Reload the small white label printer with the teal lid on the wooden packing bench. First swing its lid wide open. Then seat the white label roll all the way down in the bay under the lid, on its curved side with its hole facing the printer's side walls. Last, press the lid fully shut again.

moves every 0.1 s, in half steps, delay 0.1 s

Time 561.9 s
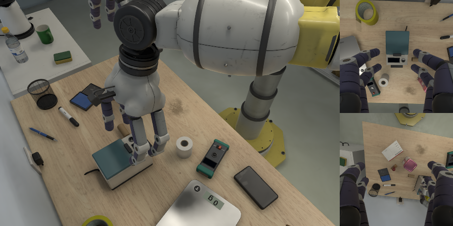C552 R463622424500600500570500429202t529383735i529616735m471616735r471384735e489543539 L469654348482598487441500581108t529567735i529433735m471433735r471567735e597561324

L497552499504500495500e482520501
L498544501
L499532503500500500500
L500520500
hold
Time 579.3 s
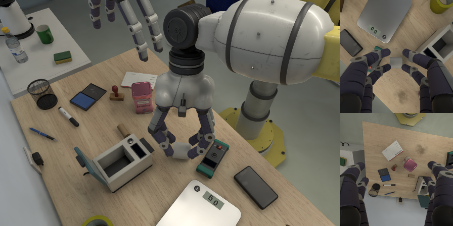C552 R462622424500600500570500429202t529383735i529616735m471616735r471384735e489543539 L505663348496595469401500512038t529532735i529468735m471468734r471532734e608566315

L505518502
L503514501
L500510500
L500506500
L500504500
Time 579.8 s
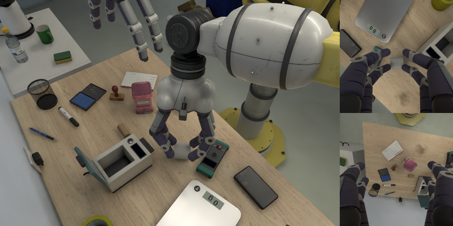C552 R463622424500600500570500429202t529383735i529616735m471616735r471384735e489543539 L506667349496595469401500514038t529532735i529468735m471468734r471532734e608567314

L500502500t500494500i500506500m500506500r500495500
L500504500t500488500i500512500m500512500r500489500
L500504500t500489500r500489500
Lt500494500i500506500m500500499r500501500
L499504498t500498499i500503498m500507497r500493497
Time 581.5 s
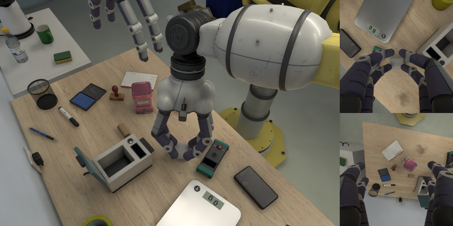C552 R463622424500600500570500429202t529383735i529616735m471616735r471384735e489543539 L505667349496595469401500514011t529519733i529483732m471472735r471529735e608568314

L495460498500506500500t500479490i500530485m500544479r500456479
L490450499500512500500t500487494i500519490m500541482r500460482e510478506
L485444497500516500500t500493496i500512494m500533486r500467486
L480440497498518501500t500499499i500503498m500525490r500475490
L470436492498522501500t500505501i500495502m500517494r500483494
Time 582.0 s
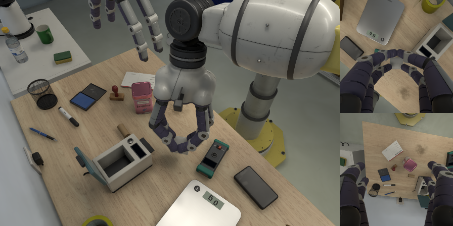C552 R463622424500600500570500429202t529383735i529616735m471616735r471384735e489543539 L503656348493595470403500523000t529512730i529492728m471472735r471529735e610564315

L457438490498528501500t500510503i500487504m500508497r500492497
L440448483498534501500i500487505m500507498r500493498
L425466481498536501500t500495499i500506498m500523492r500478492e481496511
L415484479499536503500t500480492i500527488m500537484r500463484
L408492476498538504500t500476489i500534483m500544479r500456479
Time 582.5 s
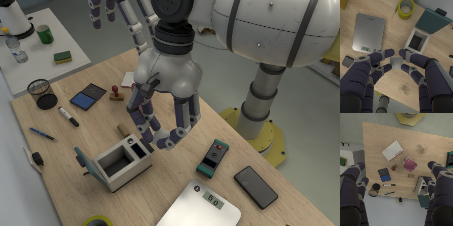C552 R463622424500600500570500429202t529383735i529616735m471616735r471384735e489543539 L488643345485595472413501549004t529516731i529486731m471472736r471529735e608562317

L407498474496538505500t500484492i500523487
L407502474496538505500t500491495i500514492m500537483r500463484
L411504477497534506500t500497498i500506497m500529488r500471489e465520511
L416508478497528506500t500503500i500498500m500521492r500479492e467518512
L435512482497518506500t500508503i500490504m500513496r500488496e472516511
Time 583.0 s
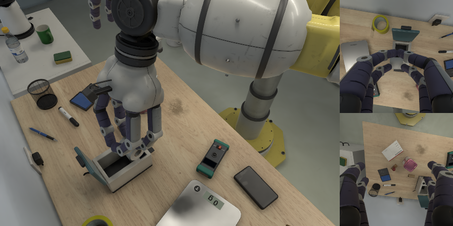C552 R462622424500600500571500429202t529383735i529616735m471616735r471384735e489543539 L465643339477595478433501574000t529513729i529491728m471472736r471529735e597567321

L454516487498508505500t500511504i500485506m500507498r500493498e479514507
L473514492t500502501i500496502m500515495r500485495
Lt500487495i500517492m500530488r500470488
L500504500t500475489i500535483m500544479r500456480
hold
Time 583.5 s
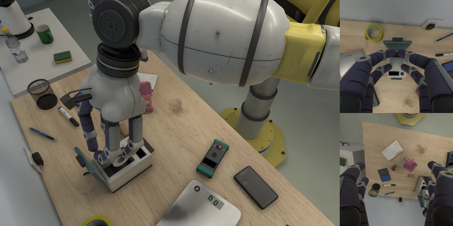C552 R463622424500600500571500429202t529383735i529616735m471616735r471384735e489543539 L456646337474594479437500578000t529512729i529491728m471472736r471529735e591570323

Lt500488494i500518491m500541481r500460482
Lt500494497i500510495m500533486r500467486
L500498500t500500499i500502499m500525490r500475490
Lt500505502i500494503m500517494r500483495
Lt500510503i500486505m500508497r500492497
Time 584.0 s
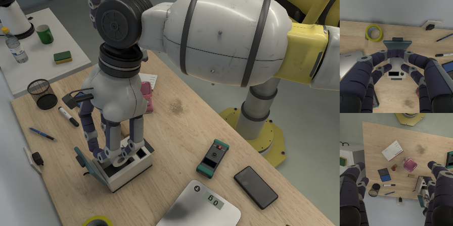C552 R463622424500600500570500429202t529383735i529616735m471616735r471384735e489543539 L456646337473594479437500578000t529513729i529491728m471472736r471529735e592570323

Lt500509504i500486505m500507498r500493498
Lt500498499i500502499m500518493r500482493
L500500500t500483493i500523490m500533486r500467486
Lt500475489i500535483m500544479r500456480
Li500526487r500456479
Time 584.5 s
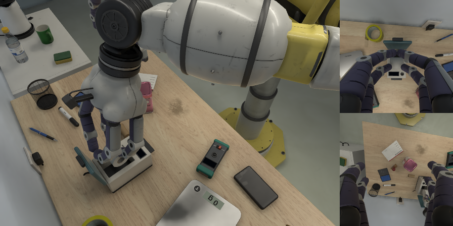C552 R463622424500600500570500429202t529383735i529616735m471616735r471384735e489543539 L456646336473594479437500578000t529512729i529491728m471472736r471529735e592570323

Lt500489495i500516492m500538482r500462483
Lt500496498i500508496m500531487r500470487
Lt500502501i500501500m500523492r500478492
L500510500t500507502i500492503m500514495r500486495
L501524502t500511504i500485506m500507498r500493498
L501538502500502500500t500508504i500488505
L500542500t500493498i500509497m500523492r500478492
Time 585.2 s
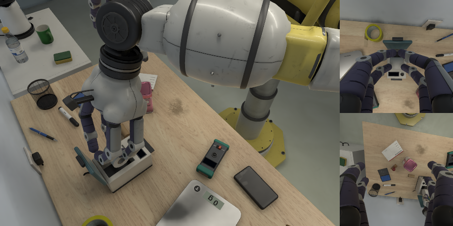C552 R463622424500600500570500429202t529383735i529616735m471616735r471384735e489543539 L456648337473594479437500578008t529519731i529485731m471472736r471529735e592571322

L500542500t500479491i500529486m500537483r500463484
L501542502t500475488i500534482m500544478r500456479
L501538502t500484492i500523487
L500532500t500490495i500515492m500538483r500463483
L500518500t500495497i500510495m500533486r500467486
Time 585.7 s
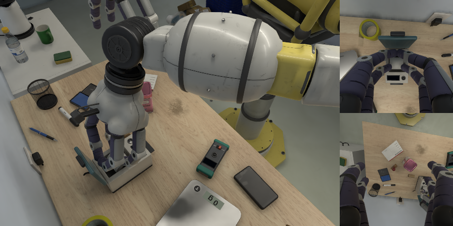C552 R463622424500600500570500429202t529383735i529616735m471616735r471384735e489543540 L456659337473594479438500578000t529511729i529492728m471472736r471529735e591576321

L500508500t500507501i500494501m500518492r500481493
Lt500520504i500478506m500502498r500497498
Lt500522505i500473507m500497499r500502499
Lt500515504i500480505m500496500
Lm500494500r500503499
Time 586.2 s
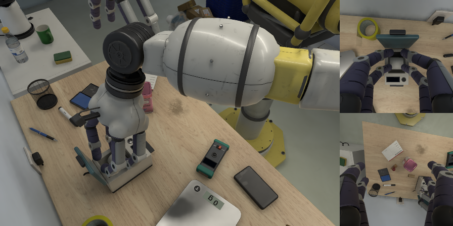C552 R463622424500600500570500429202t529383735i529616735m471616735r471384735e489543540 L456661337473594479438500578030t529529733i529474733m471472734r471530735e591577320

Lm500493501
L500500500m500493501r500502500
Lt500499500i500501500m500493502
L500498500m500493502
L502488499m500493502
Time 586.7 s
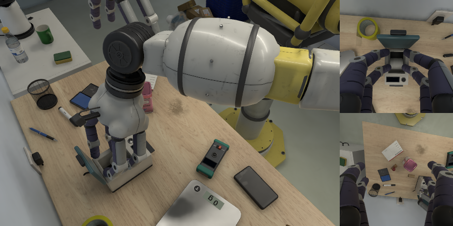C552 R463622424500600500570500429202t529383735i529616735m471616735r471384735e489543539 L456661337473594479438500578043t529535734i529466735m471470733r471532734e591577320

L501468497t500499500m500493502
L499450498498500501500m500496501
L497436499498500504500t500499500i500501500m500502500e508466509
L495428498494500506500m500504499
L493426495492500507500
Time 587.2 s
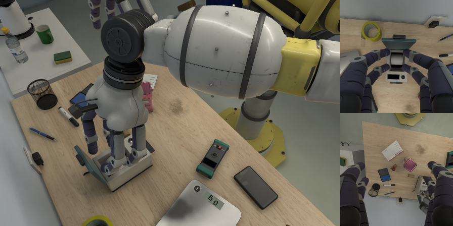C552 R463622424500600500571500429202t529383735i529616735m471616735r471384735e489543539 L456652337472593478438500578041t529533734i529467734m471464735r471533734e592573321

L480430486493500508500
L464440470493500511500
L451454459491500512500m500501500
L441468453490500510500
L437482450492500509500
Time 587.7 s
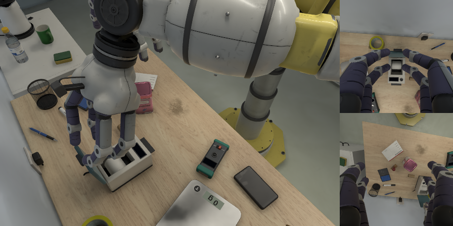C552 R463622424500600500570500429202t529383735i529616735m471616735r471384735e489543539 L449635331465589473438500578040t529533734i529467734m471467734r471533734e592567324

L439496454
L450504460496498505500
L462508469e477506516
L476506482496500505500
L490502490
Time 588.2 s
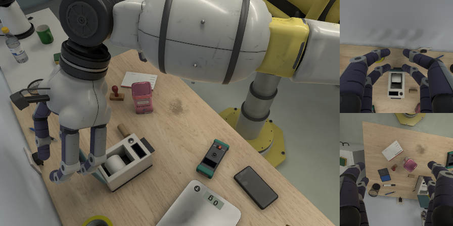C552 R462622424500600500571500429202t529383735i529616735m471616735r471384735e489543539 L435634320462588470437500578040t529533734i529467734m471468734r471533734e583570329

hold
hold
L500504500
L501518502
L506536506
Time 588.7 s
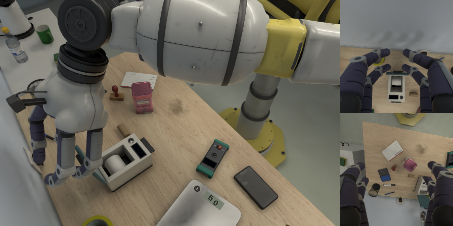C552 R463622424500600500570500429202t529383735i529616735m471616735r471384735e489543539 L434634319461587469438500578040t529533734i529467734m471468734r471533734e583570329

L518538515
L531526526502500499500
L543508535503500498500
L550504540504500495500
L554510543505500493500
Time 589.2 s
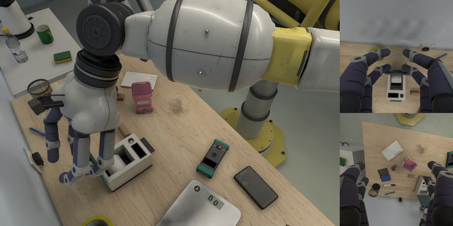C552 R463622424500600500571500429202t529383735i529616735m471616735r471384735e489543540 L440640324461587469437500578040t529533734i529467734m471468734r471533734e588571325

L554516543507500492500
L551526542508500491500e519496489
L547534538508500491500
L538540531507500489500
L531542526507500492500
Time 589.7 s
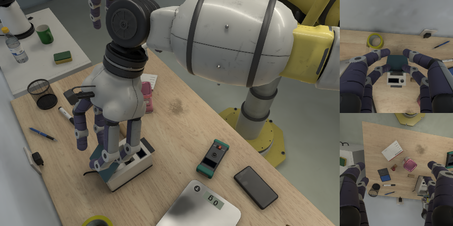C552 R463622424500600500571500429202t529383735i529616735m471616735r471384735e489543540 L453646335465589472438500578040t529533734i529467734m471468734r471533734e595569321

L524542521507500492500
L517538513
L510530506504500495500
L506526503502500496500
L504518502
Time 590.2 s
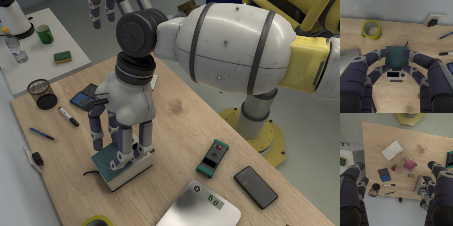C552 R463622424500600500570500429202t529383735i529616735m471616735r471384735e489543540 L459655339469592475438500578040t529533734i529467734m471468734r471533734e595573319

L502518503
L501520502502500499500
L502522499r500500501
L502518499502500499500m500500501
hold
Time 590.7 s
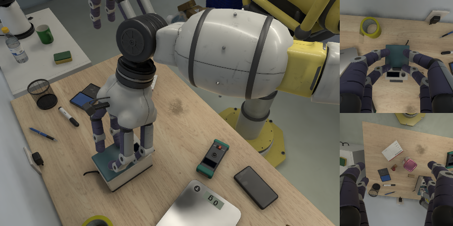C552 R463622424500600500570500429202t529383735i529616735m471616735r471384735e489543539 L460658340470592476438500578040t529533734i529467734m471468734r471532734e595574319

hold
L501496502t500506500i500493500m500492501r500508501
L501474502m500491501r500509501
L506446506t500512500i500488500m500484501r500516501e511468507
L517424513t500505500i500495500m500495500r500506500
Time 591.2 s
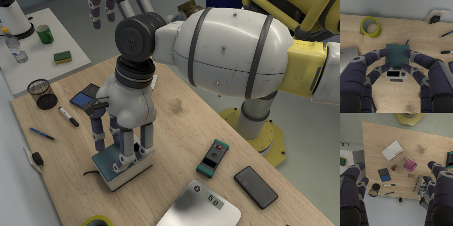C552 R462622424500600500570500429202t529383735i529616735m471616735r471384735e489543540 L460656340471593477438500578049t529537734i529463734m471462735r471538735e595573319

L530422524t500514500i500486500m500487500r500513500
L538432531t500505500i500494500m500496499r500504499
L543438535t500515500i500484500m500485500r500514500
L544436537t500504500i500495500m500495500r500505500
L538448531t500515500i500485500m500485500r500515500
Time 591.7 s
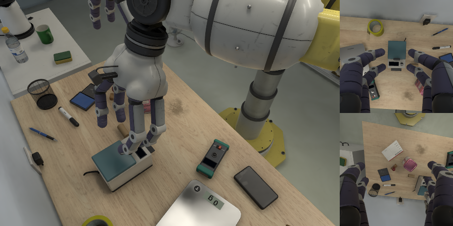C552 R462622424500600500570500429202t529383735i529616735m471616735r471384735e489543540 L467638346469592477438499578078t529552735i529448735m471448735r471552735e602564319

L526464522t500522500i500477500m500478500r500523500
L512484509t500530500i500470500m500470500r500530500
L504496502
Lr500511499
hold
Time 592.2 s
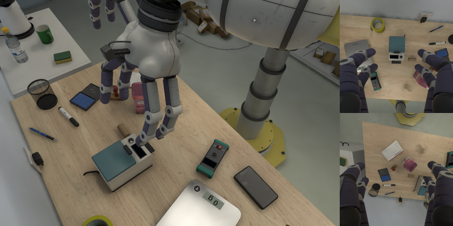C552 R463622424500600500570500429202t529383735i529616735m471616735r471384735e489543539 L473630351470592477438500578144t529586735i529416735m471416735r471584735e605560319

hold
hold
hold
hold
hold
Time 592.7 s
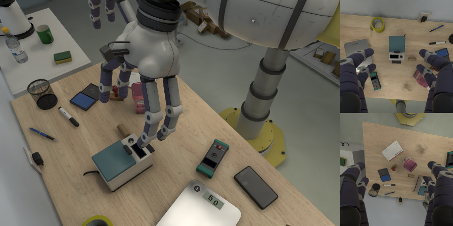C552 R463622424500600500570500429202t529383735i529616735m471616735r471384735e489543539 L473630351470593477438500578149t529588735i529413735m471413735r471588735e604560320

hold
hold
hold
hold
hold
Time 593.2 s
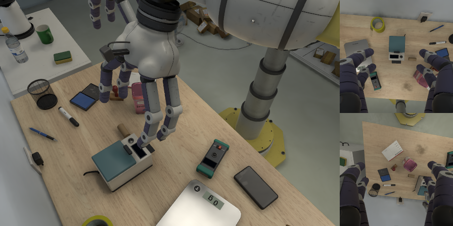C552 R463622424500600500570500429202t529383735i529616735m471616735r471384735e489543539 L473630351470593477438500578149t529588735i529413735m471413735r471588735e604560320

done
